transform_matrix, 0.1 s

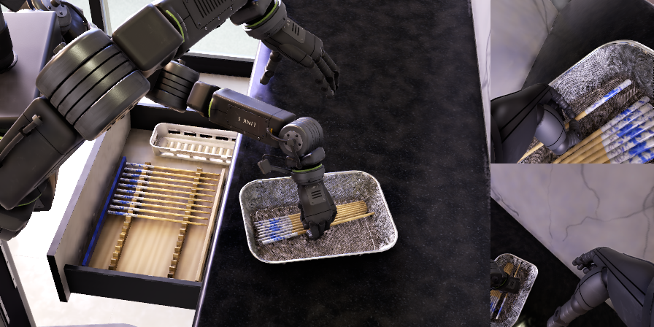R 508 -34 659, -1 0 -100, 98 -17 -1, 81, tips 13 -10 103, 18 89 104, 3 90 105, -11 90 102, -24 88 86. L 566 25 221, -1 2 -100, -32 95 2, 0, tips 14 -31 90, 16 -46 92, 5 -37 58, -8 -33 53, -18 -33 47. Base. Camera 371 -892 1362, 5 70 -71, 100 -6 1
right matrix: 0.175 0.985 -0.007 0.508 0.985 -0.175 0.001 -0.034 0.000 -0.007 -1.000 0.659; gripper: 0.081; thumb: 0.013 -0.010 0.103; index: 0.018 0.089 0.104; middle: 0.003 0.090 0.105; ring: -0.011 0.090 0.102; little: -0.024 0.088 0.086
left matrix: -0.948 -0.318 -0.006 0.566 -0.318 0.948 0.024 0.025 -0.002 0.024 -1.000 0.221; gripper: 0.000; thumb: 0.014 -0.031 0.090; index: 0.016 -0.046 0.092; middle: 0.005 -0.037 0.058; ring: -0.008 -0.033 0.053; little: -0.018 -0.033 0.047
base: 0.000 0.000 0.000

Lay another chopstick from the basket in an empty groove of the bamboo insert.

right matrix: 0.175 0.985 -0.006 0.508 0.985 -0.175 0.000 -0.035 -0.001 -0.006 -1.000 0.659
left matrix: -0.948 -0.317 -0.007 0.566 -0.318 0.948 0.024 0.025 -0.001 0.025 -1.000 0.237; thumb: 0.015 -0.036 0.088; index: 0.016 -0.042 0.090; middle: 0.005 -0.037 0.057; ring: -0.008 -0.033 0.051; little: -0.017 -0.033 0.046
